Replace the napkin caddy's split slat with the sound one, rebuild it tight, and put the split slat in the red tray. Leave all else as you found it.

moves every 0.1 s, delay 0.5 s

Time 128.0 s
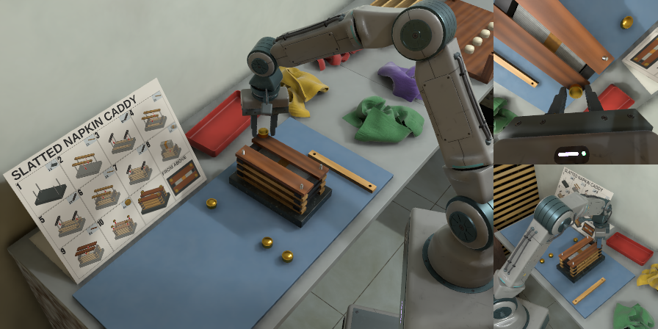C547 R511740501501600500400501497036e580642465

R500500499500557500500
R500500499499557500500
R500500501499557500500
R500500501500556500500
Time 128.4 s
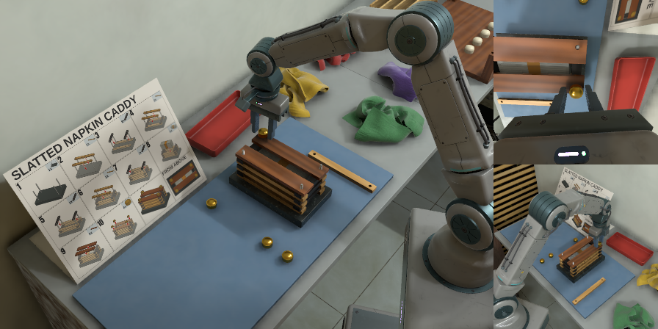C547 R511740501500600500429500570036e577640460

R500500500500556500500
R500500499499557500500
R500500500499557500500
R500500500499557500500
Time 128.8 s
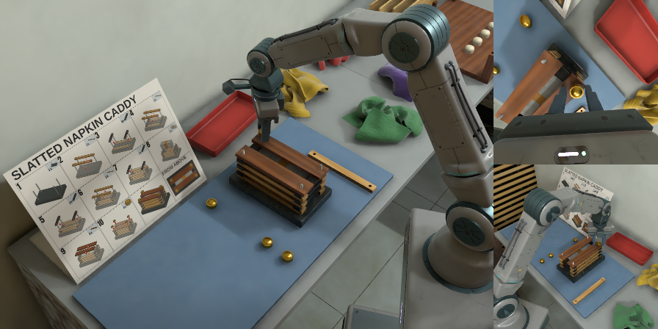C547 R512740501500600500504500600036e573640455

R500500500500557500500
R500500500500557500500
R500500500499556500500
R500500500499556500500
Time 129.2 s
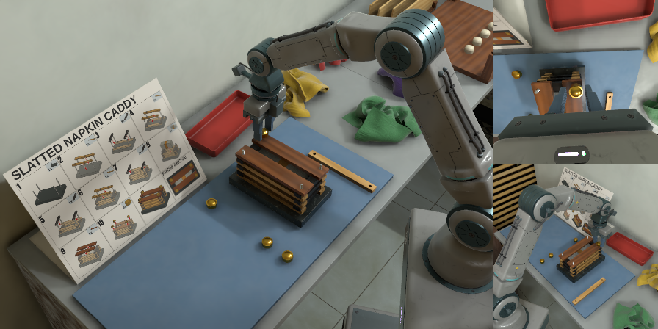C547 R511740501500600500577500564036e569639450

R500500500500557500500
R500500500500557500500e491503491
R500500500500557500500
R501500501499557500500
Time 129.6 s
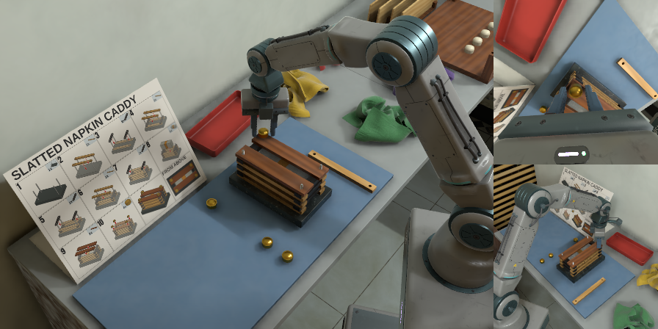C547 R511740501500600500600500496036e566640446

R500500500500557500500
R500500500500557500500
R500500500500556500500
R500500500500552500500
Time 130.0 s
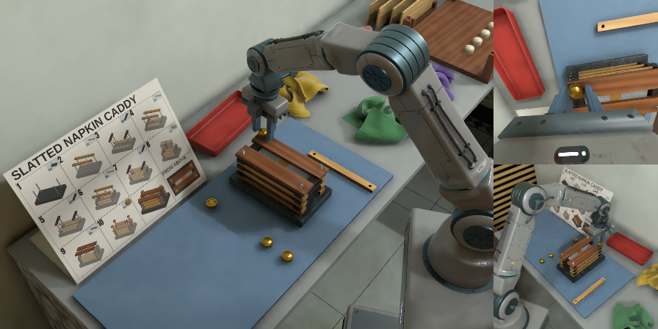C547 R511740501500600500556500417036e561641440

R500501500500534500500
hold
hold
hold
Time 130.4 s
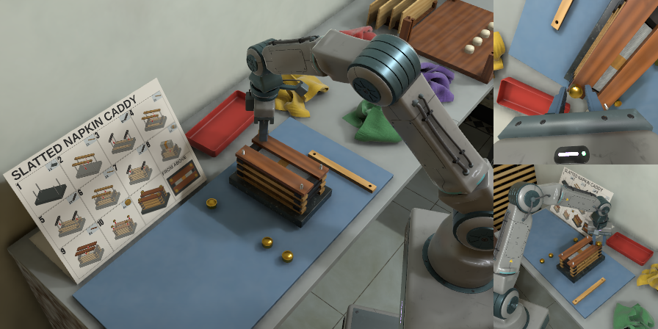C547 R511740501500600500486500401036e557643436

R500500500500496500465
R500500500500489500500
R500499500500471500500
R500499500500454500500
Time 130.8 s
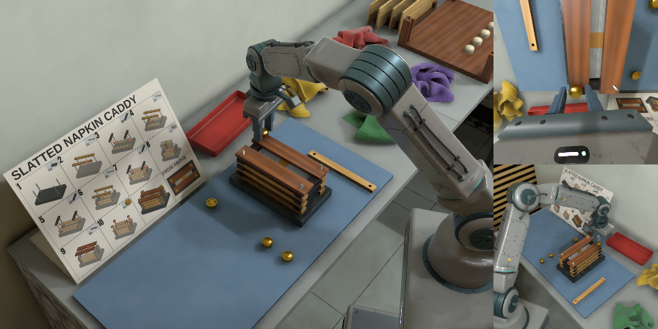C547 R511740501500600500440500420036e554645433

R500499500500445500500
R500499500500443500500
R500499500500443500500
R500499500500443500500
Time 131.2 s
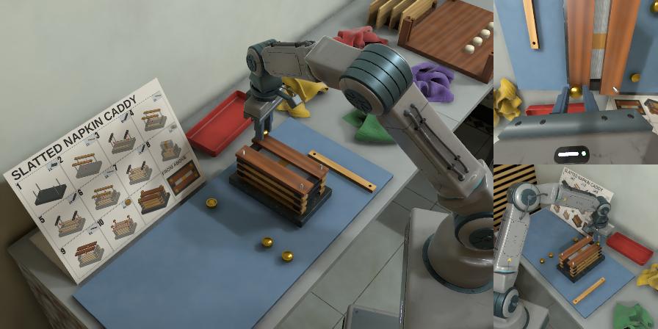C547 R511740501500600500446500416026e554645434

R500499499500443500500
R500499499500443500500
R500499499500443500500
R500499499500443500500
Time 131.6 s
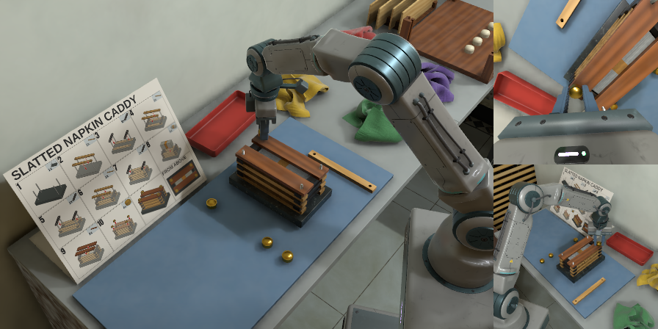C547 R511740501500600500517500401025e559642438

R500499499500443501500
R500499499500443501500
R500499500500444500500
R500499500501444500500
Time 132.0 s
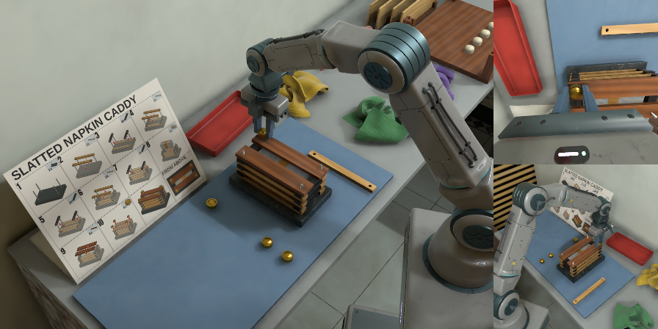C547 R511740501500600500584500447025e563641443

R499499500501443500500
R499499500500443500500
R499499500500443500500
R499499500500443501500
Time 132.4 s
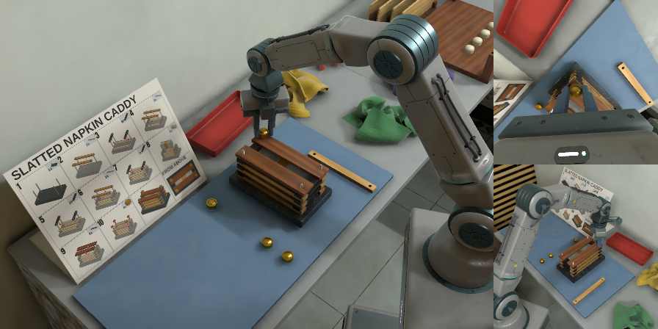C547 R511740501500600500596500527025e568640448

R499499499501443501500
R499499499501443501500
R499498499500443501500
R499498499500443500500
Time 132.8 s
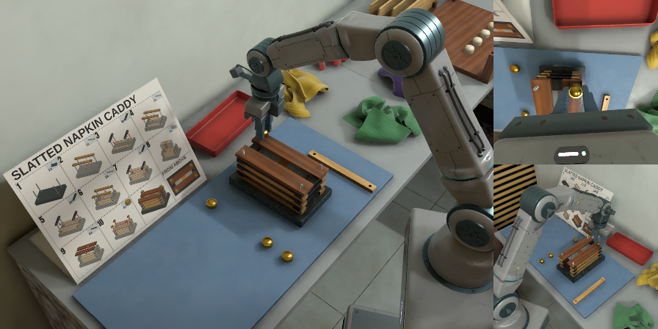C547 R512740501500600500545500589024e572640453

R499498499501443501500
R499498499501444501500
R499498498500444501500
R500498498500447501500
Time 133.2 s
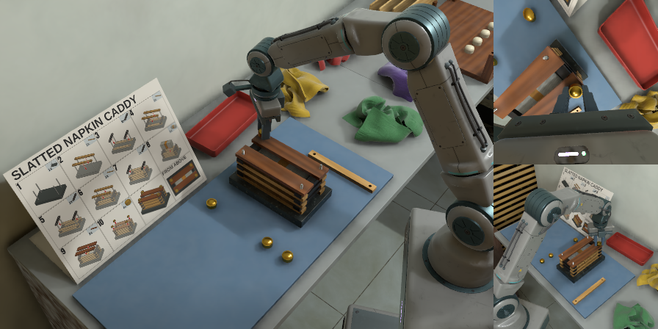C547 R512740501500600500464500593024e575640458

R500498498500466501500
R500498498500487501500
hold
hold
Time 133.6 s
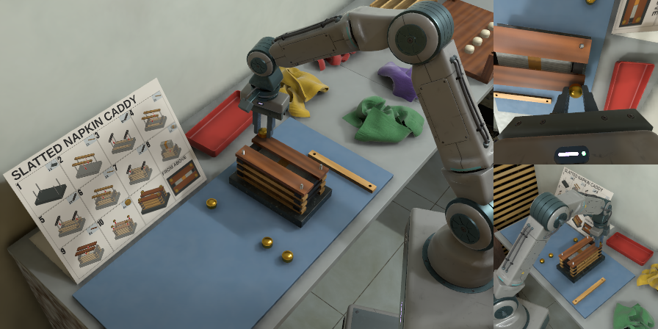C547 R512740501501600500407500536024e579641463

R500498498500504501511
R500498498500511501500
R500499499500530500500e498498496
R500501500499547500500
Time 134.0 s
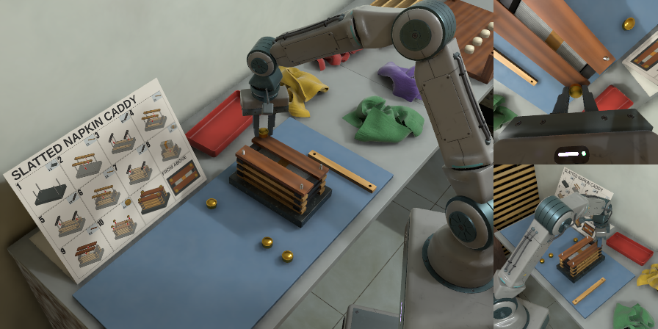C547 R511740501501600500401501486024e581642466

R500501501499556500500
R500500500499557500500
R500500500500557500500
R500500500500557499500
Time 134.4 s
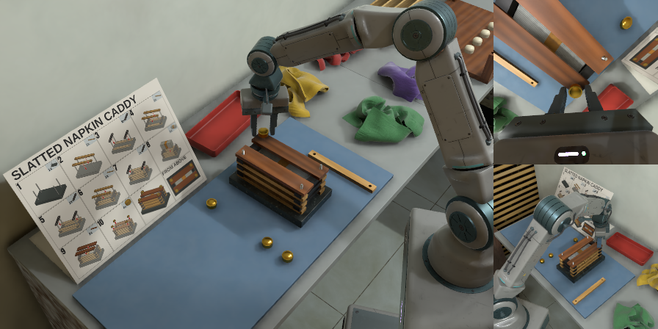C547 R511740501500600500400500492035e581642466

R500500499499556499500
R500500500499556500500
R501500501500557500500
R501500500500557500500
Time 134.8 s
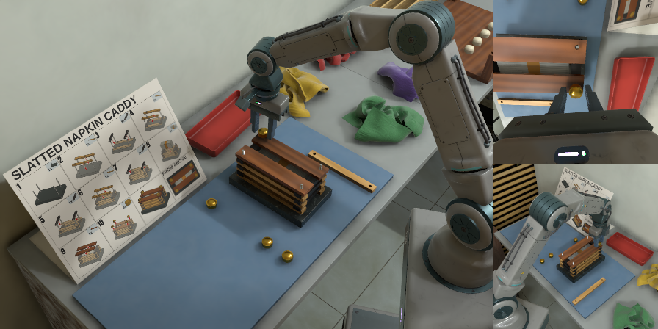C547 R511740501500600500422500562035e578640462

R500500500499557500500
R500500500499557500500
R500500500500557500500
R500500500500556500500
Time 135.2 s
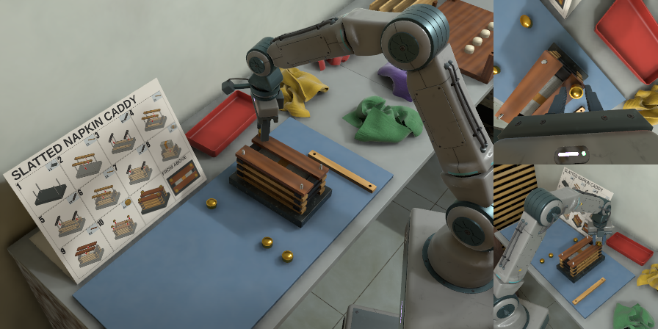C547 R511740501500600500493500600035e574640456

R500500500500556500500
R500500500499557500500
R500500500499557500500
R500500500500557500500
